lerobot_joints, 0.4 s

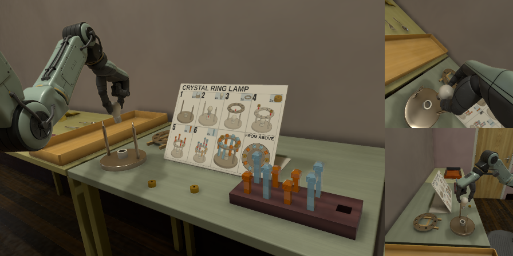R joints -44 18 109 -9 -90 12, 506 395 209, 0 0 -100, 87 49 0, 22, tips 19 28 148, 20 84 150, 8 53 77, -14 51 69. Torso joints 728. Base. Camera 155 -530 397, 56 77 -29, 79 -61 -9
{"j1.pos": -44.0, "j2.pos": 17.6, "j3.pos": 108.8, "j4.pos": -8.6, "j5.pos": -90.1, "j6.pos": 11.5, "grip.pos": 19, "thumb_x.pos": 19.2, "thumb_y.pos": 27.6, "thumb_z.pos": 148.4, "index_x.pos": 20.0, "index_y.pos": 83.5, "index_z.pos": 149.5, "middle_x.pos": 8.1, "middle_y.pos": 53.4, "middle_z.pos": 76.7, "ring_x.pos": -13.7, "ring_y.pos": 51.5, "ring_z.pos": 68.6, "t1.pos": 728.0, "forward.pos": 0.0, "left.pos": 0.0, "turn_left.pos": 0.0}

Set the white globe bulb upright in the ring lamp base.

{"j1.pos": -44.0, "j2.pos": 17.6, "j3.pos": 108.8, "j4.pos": -8.6, "j5.pos": -90.1, "j6.pos": 11.6, "grip.pos": 7, "thumb_x.pos": 20.2, "thumb_y.pos": 35.4, "thumb_z.pos": 147.6, "index_x.pos": 20.8, "index_y.pos": 75.4, "index_z.pos": 148.8, "middle_x.pos": 8.1, "middle_y.pos": 54.4, "middle_z.pos": 75.6, "ring_x.pos": -13.6, "ring_y.pos": 51.7, "ring_z.pos": 67.7, "t1.pos": 686.0, "forward.pos": 0.0, "left.pos": 0.0, "turn_left.pos": 0.0}
